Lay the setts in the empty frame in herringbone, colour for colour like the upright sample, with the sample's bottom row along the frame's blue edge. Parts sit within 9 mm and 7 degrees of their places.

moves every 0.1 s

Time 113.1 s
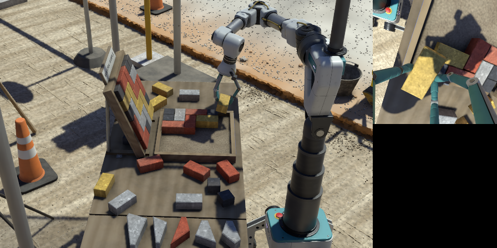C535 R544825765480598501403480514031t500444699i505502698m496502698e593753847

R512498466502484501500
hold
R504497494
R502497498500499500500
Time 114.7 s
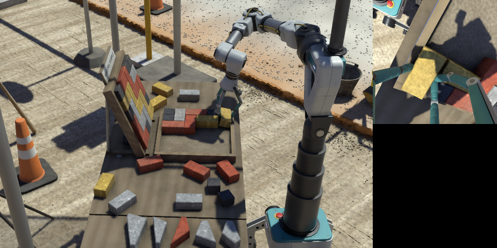C535 R545841760479598501402479503031t500444699i505502698m496502698e587760843

hold
R501500499
hold
hold
hold
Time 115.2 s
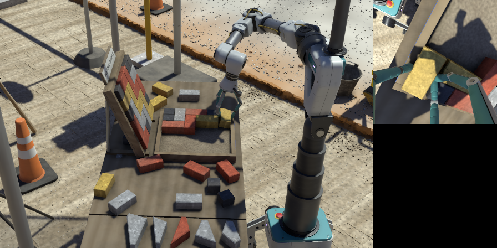C535 R545842760479598501402479503031t500444699i505502698m496502698e587760843

Rt500485499i509505499m491505499
Rt500480498i507504498m493504498
Rt500479498i507504498m493505498
Rt500496500i507505500m493505500
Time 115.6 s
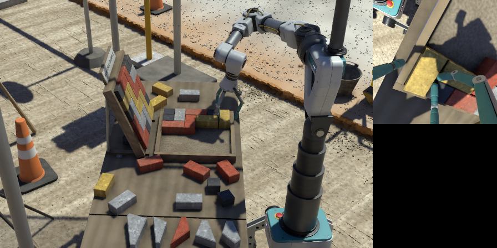C535 R545842760479598501402479503056t500423697i512506695m489506695e587760843

R501500499500500501500t500508502i503503503m496503503
Rt500510502i500501503m499501503
Rt500507501i498499503
Ri497498503m504498502
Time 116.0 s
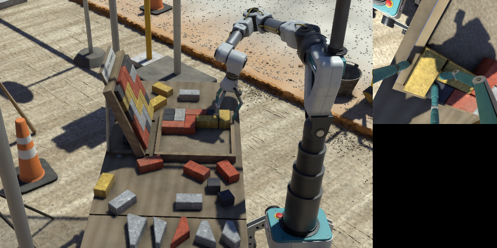C535 R545841760478598501403478503053t500434700i514508699m486508699e587760843

Ri495497502m502499501
Ri495497502
R501502500i495497501
Ri496497499m499500500
